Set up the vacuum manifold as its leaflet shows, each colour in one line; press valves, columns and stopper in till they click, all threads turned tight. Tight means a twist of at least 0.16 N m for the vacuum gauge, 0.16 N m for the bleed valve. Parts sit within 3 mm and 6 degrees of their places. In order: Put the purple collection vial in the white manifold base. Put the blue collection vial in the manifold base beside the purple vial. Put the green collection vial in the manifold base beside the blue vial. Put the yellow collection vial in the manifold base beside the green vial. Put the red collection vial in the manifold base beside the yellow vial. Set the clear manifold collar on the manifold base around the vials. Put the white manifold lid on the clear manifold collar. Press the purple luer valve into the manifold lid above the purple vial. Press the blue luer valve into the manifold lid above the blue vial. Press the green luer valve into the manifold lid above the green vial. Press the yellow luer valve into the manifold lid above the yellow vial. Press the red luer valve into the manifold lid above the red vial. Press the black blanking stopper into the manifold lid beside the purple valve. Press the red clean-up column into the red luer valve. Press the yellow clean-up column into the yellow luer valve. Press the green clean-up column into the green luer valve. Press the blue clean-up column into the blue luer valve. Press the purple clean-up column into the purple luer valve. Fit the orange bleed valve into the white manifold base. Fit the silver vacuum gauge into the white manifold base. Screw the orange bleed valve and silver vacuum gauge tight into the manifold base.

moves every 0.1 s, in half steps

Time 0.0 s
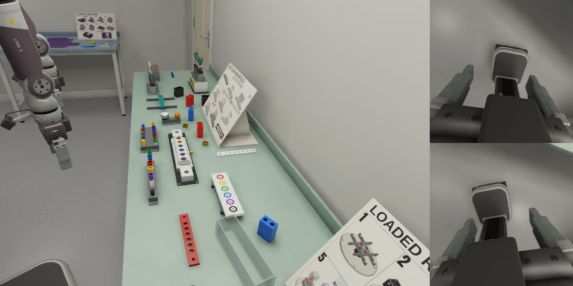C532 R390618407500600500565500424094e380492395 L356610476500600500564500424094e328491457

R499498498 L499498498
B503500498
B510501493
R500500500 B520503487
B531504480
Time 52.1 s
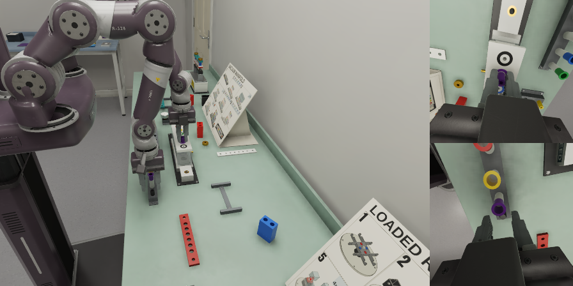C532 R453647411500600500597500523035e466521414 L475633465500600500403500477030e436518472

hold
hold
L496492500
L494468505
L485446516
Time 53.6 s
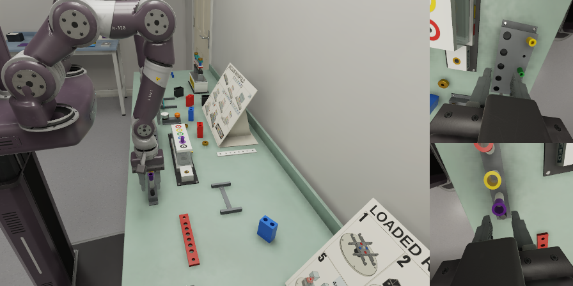C532 R453646411500600500597500523035e466520414 L437638506500600500403500477036e426511500

L425528581
L429528576
L445524558
L464520541
L483510521
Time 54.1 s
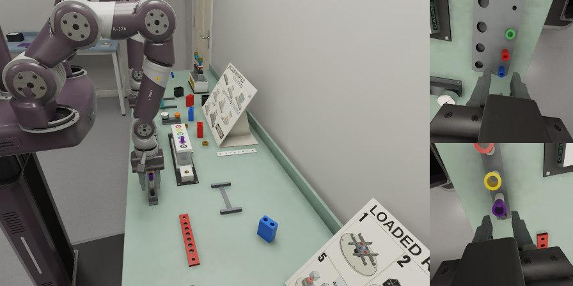C532 R453646412500600500597500523035e466520414 L422645522500600499403500477036e418517518

L496502506
Le481504482
Le484502485
hold
hold
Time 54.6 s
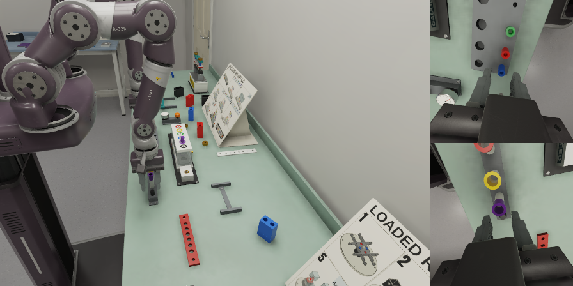C532 R453646411500600500597500523035e466520415 L422645522500600500403500477036e415518517

Re502500499 L498514501e497516497
L497530499
L497532499
L497526499
L497514499
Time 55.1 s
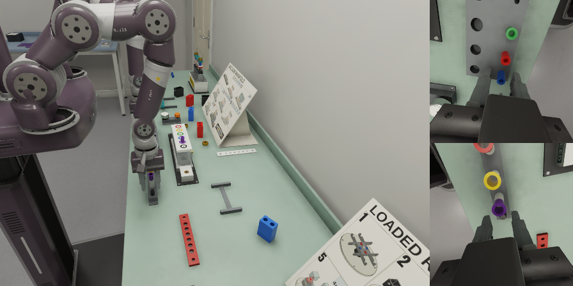C532 R453646411500600500597500523035e466520415 L422652522500600500403500477036e416524518

Le486506489
Le486502489
L497498499500500500464
hold
hold
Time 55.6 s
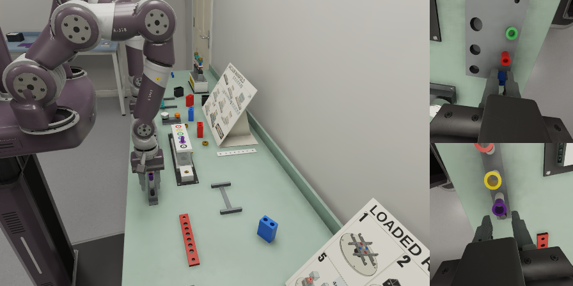C532 R453646411500600500597500523035e466520415 L422652522500600500403500477013e415525517

hold
L499494498
L499466498
Re498500501 L504438494e498440490
L525434473
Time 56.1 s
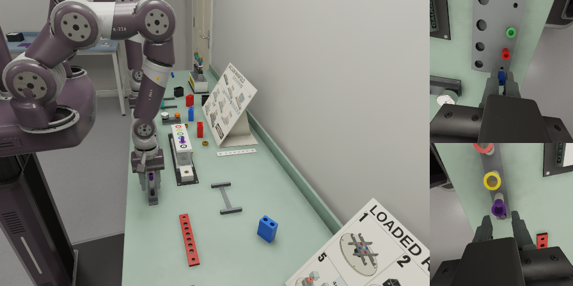C532 R453646411500600500597500523035e466520415 L423643521500600500403500477013e414518516

L551444448
L566458432
L572468426
L573472425
L573472425
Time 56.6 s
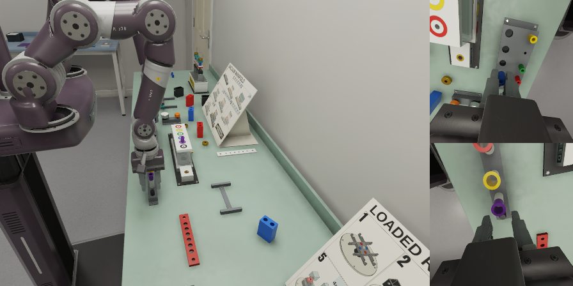C532 R453646411500600500597500523035e466520415 L441634503500600501403500477013e421509499

L572474426
L572474426
L573476425
L575478424
L574484427
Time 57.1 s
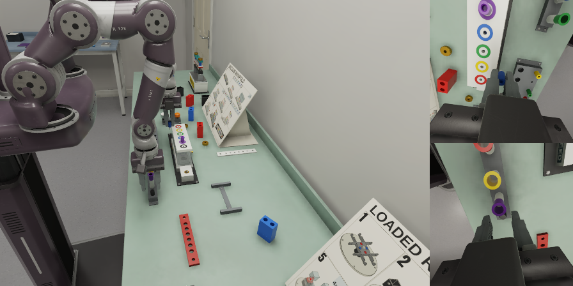C532 R453646411500600500597500523035e466520415 L462627484500600501403500477013e427509484

L571490430
L554500445
L535506462
L516506482
hold
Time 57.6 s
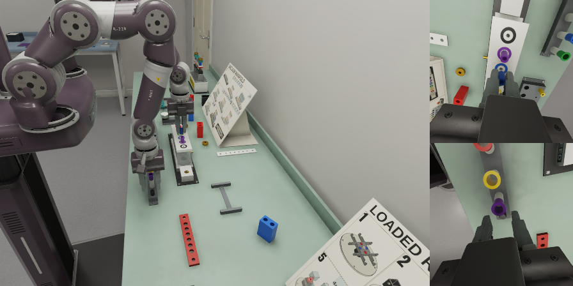C532 R453646411500600500597500523035e466520415 L473628473500600500403500477013e432514477

hold
hold
L498508501
L499518503
L497514503
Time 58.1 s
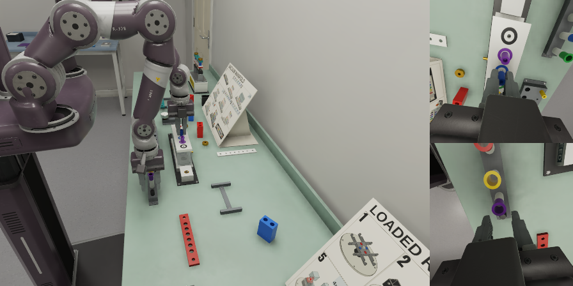C532 R453646411500600500597500523035e466520415 L473631473500600500403500477013e433516477

L496504502
hold
hold
L498512501
L498524501
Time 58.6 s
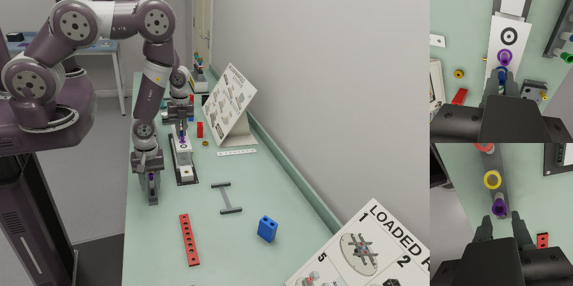C532 R453646411500600500597500523035e466520415 L473632473500600500403500477013e433517477

L498526501
L498526501
L498522501
hold
hold
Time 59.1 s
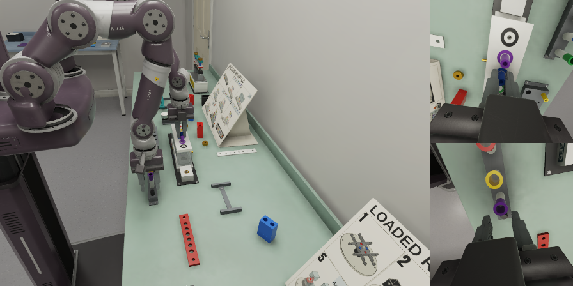C532 R453646411500600500597500523035e466521415 L473633473500600500403500477013e434518477

L498510501
L498500501500500500523
L498498501
hold
hold
